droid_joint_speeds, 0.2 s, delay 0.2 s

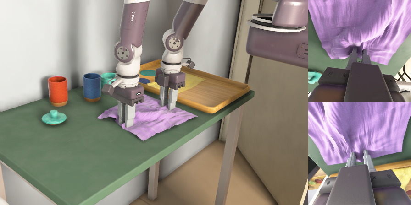R joints -42 71 20 64 0 24 -44, 393 116 13, 0 0 -100, 100 -6 0, 26. L joints 19 58 36 77 0 9 -114, 406 311 13, 0 0 -100, -100 7 0, 18. Torso joints 835. Base. Camera -194 955 480, 56 -72 -41, -77 -63 6

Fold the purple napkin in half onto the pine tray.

[-0.01, -0.01, 0.00, 0.01, -0.04, 0.01, 0.06, 0.97, -0.01, 0.00, -0.02, 0.00, -0.12, 0.04, 0.13, 0.96, 0.000, 0.000, 0.000, 0.00]
